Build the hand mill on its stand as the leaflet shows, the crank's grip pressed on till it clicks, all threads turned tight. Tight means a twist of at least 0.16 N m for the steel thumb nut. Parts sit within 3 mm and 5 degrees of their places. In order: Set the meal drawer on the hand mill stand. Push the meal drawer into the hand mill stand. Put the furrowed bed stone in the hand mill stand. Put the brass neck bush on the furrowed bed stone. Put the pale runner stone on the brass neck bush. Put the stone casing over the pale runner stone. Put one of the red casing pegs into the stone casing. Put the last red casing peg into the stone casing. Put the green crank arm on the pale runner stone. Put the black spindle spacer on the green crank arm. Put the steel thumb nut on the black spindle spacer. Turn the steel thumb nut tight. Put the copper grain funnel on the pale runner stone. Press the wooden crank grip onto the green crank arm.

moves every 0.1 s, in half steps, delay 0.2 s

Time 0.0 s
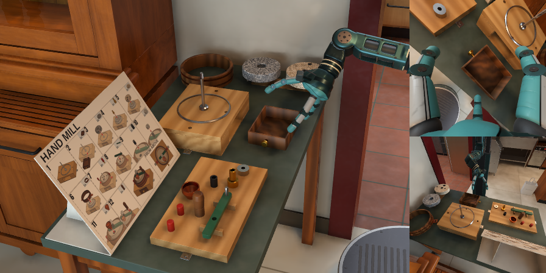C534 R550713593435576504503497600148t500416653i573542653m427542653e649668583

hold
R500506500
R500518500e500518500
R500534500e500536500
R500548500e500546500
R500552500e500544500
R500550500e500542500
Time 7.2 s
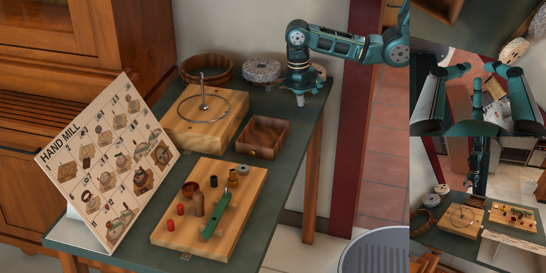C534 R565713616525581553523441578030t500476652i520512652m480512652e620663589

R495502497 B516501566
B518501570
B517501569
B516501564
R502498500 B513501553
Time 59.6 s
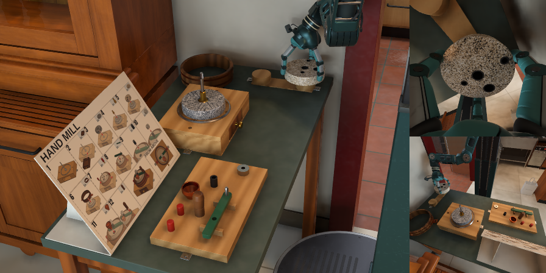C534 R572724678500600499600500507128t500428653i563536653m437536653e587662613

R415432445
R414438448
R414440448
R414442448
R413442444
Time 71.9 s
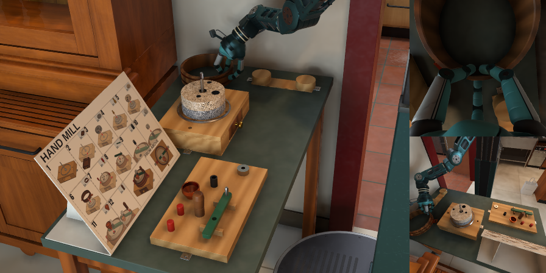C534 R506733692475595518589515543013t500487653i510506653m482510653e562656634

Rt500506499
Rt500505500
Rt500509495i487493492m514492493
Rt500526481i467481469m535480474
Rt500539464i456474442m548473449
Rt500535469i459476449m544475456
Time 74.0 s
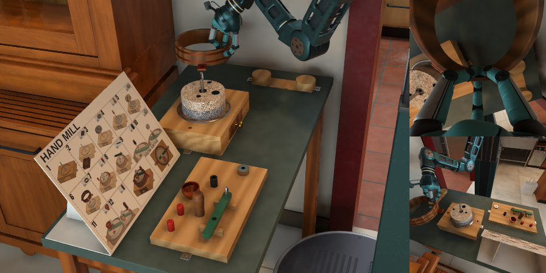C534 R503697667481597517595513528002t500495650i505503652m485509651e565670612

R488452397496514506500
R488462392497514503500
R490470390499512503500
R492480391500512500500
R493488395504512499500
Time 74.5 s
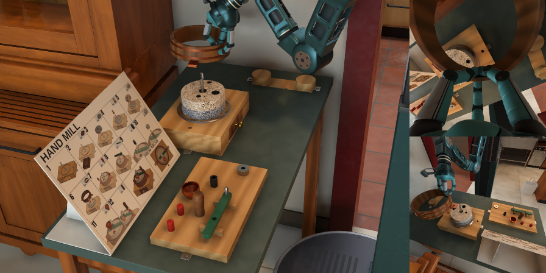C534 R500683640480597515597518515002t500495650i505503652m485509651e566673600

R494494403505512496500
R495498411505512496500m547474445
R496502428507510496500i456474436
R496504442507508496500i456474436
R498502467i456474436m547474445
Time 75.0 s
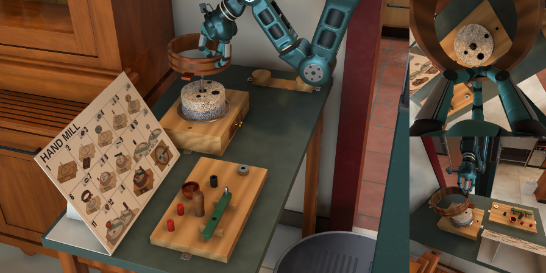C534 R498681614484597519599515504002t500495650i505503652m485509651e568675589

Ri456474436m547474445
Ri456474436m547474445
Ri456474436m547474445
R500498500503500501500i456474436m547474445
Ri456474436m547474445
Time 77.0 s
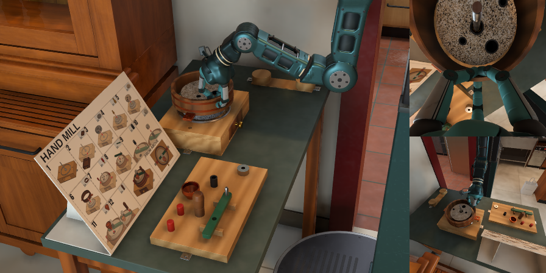C534 R498710606491597522600510499002t500495650i505503652m485509651e582677583

R500514500i456473436m547474445
R500512500i456473436m547474445
R500508500i456473436m547474445
Ri456473436m547474445
R500500500i456473435m547474445
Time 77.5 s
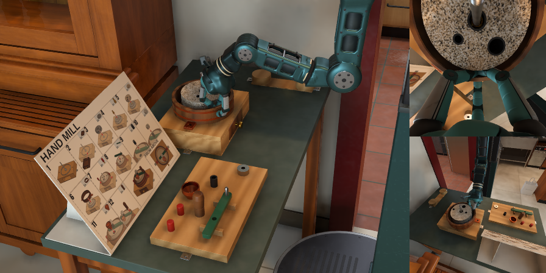C534 R498717606491597522599510499002t500495650i505503652m485509651e584677583

Ri456473435m547474445
R500502500500500500500t500531474i461476455m541478462
Rt500512493i484490489m517491491
R500502500500502500500t500499500i500500501m500500501
Rt500499500i501500500m499500500
R500502500t500499499i501501499m499500499
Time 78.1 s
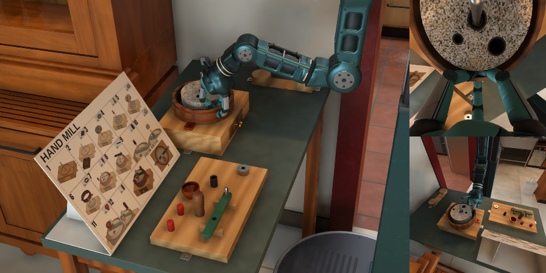C534 R498717606491597521600510499002t500494650i505503652m485509651e584677583

Rt500499499i501501499m499500499
Rt500494500i506503499m496502500
Rt500492501i511506499m495503500
Rt500492501i512507499m495503500
Rt500495501i511506500m498501500
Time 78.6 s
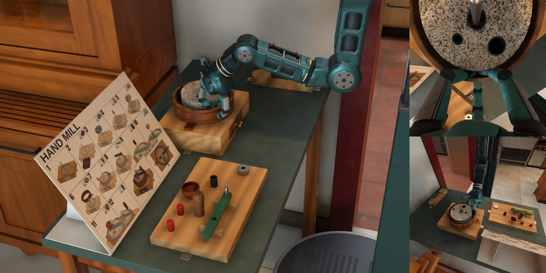C534 R498717606491597522599510498010t500490651i508504652m482511652e584677583

Rt500496501i508505501m501499500
Ri501501502m503498501
R498498501
R498494501500498500500i498499501m503498500
R498480501t500501500i498499499m503498499
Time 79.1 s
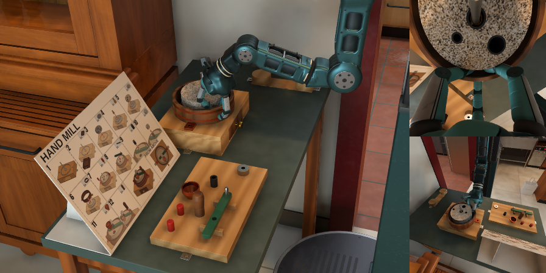C534 R498717606491597522599510498026t500483652i519511651m479512652e584677583

R497460499t500512495i484491492m516491492
R495440485t500522489i474485483m527485483
R491430467500498500500t500522487i473484480m528484480
R489440447496488501500t500509494i487493491m513492490
R486460431490474503500t500495501i502501501m498501501
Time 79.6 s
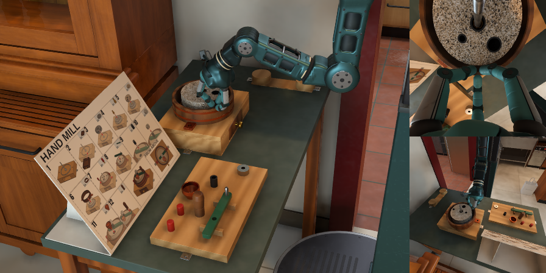C534 R497709605490597522599510499000t500492648i507504646m492505647e582677583

R484482417485460507500t500486505i512507506m488507506
R483496407482450510500t500486505i513508506m487507506
R480508399482442510500t500489504i511506505
R478518394481438512500m495503502
R478524392482434514500m498501501
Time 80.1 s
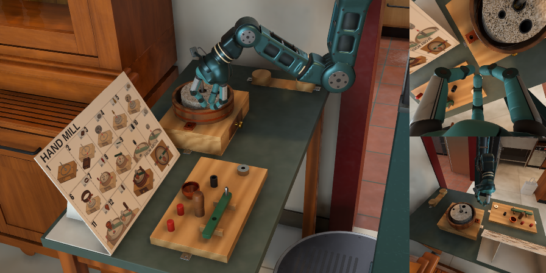C534 R493700586482598510596516524017t500482651i514508650m486508650e580677583

R478528392482432516500
R476530392482432516500
R474530395483434518500
R473530395483434520500
R474530395483436520500
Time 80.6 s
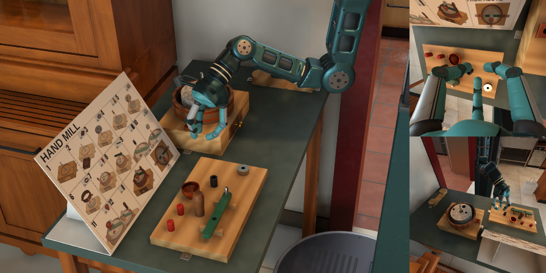C534 R487706557473594482565532569027t500478653i519511652m481511652e578677582

R474528401485440518500
R476526411487448517500
R478522425487458517500
R484518444489468512500
R492510469494480506500
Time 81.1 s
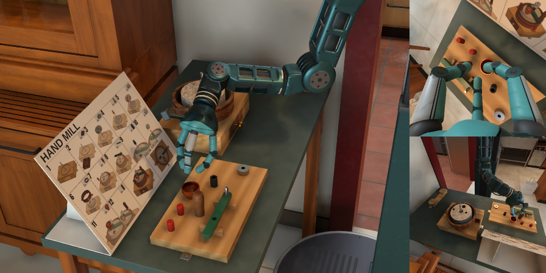C534 R480714528476585453510550586027t500478653i519511652m481511652e560673579

hold
R500500500
R500500500
hold
hold
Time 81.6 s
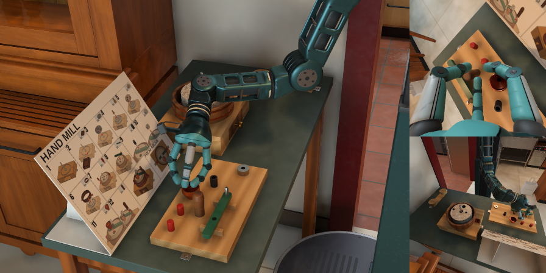C534 R479715522478582447497554584027t500478653i519511652m481511652e556672578

hold
R494508496504500492500
R488518489508500487500
R479530481512500479500
R478542478514500472500
R479552481514502477500
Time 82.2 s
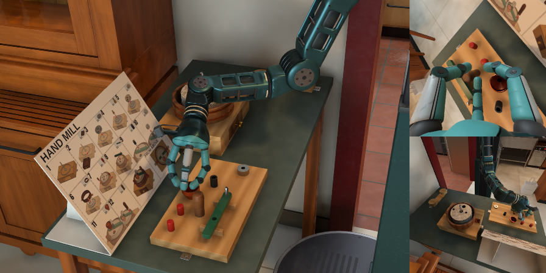C534 R477718520483585450501550586027t500478653i519511652m481511652e550669575

R487556487510502484500
R496548495
R500534500
R501518502
R500506500
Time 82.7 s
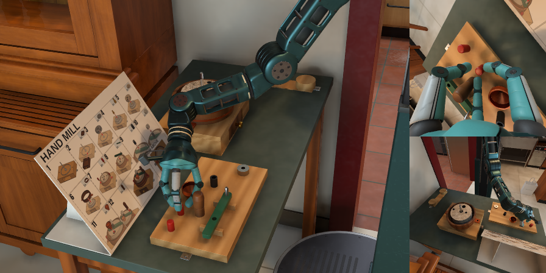C534 R474731517496590458509543590027t500478653i519511652m481511652e537661571

hold
R500502500
hold
hold
hold
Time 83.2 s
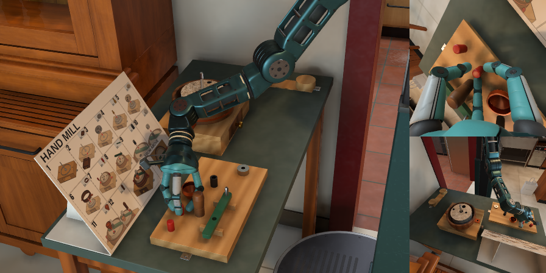C534 R474732517496590458509543590027t500478653i519511652m481511652e537661571

Rt500505500i497498501m504498500
hold
R498500501t500505500i496498500m504498500
Rt500505500i495497500m504498500
Rt500505500i495497500m504498500
Rt500505500i495497500m504498500
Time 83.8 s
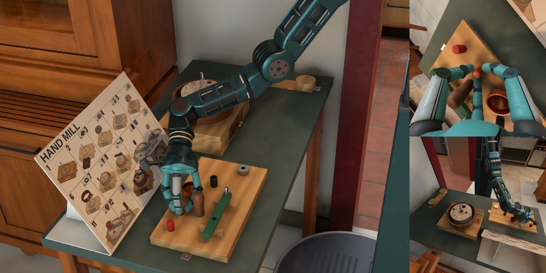C534 R474732517496590458509543590019t500483653i516509653m484509652e536661571

Rt500504498i494497497m506497497
Rt500509495i488493493m512493493
Rt500513492i483490488m517490489
R501496497t500512493i484491489
R499478498
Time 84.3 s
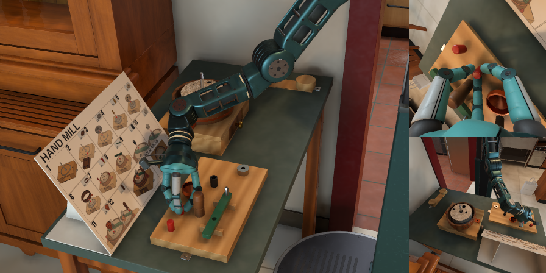C534 R474732517496590458509543590014t500486652i513508653m486508652e536661571

R500456500i485491491m515491491
R501426502
R503406510501502502500
R510402532504506505500
R520410561504512507500
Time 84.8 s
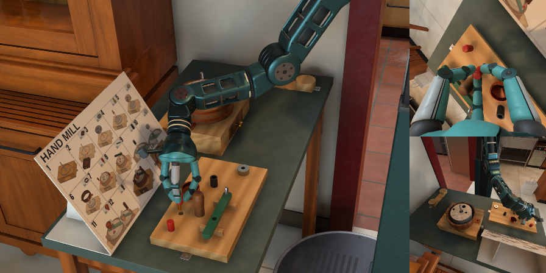C534 R474721517496590458509543590013t500487651i513507652m486508652e540664572

R528432586506520511500
R532454599508524512500
R534468605508528512500
R534474607508530512500
R533480607508534512500t500510495i484492491m516491490
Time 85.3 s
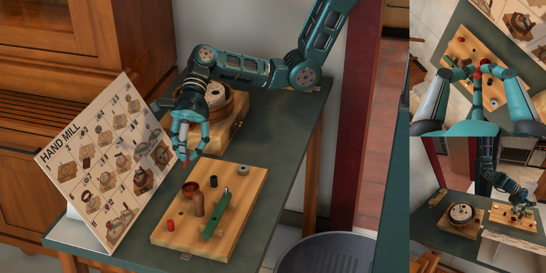C534 R480702539480592465521539590013t500487651i513507652m486508652e560673580

R531482610507536510500
R531482610507536508500
R531482610507536508500
R529482610504538507500i484492491
R527482611504538505500i484492491
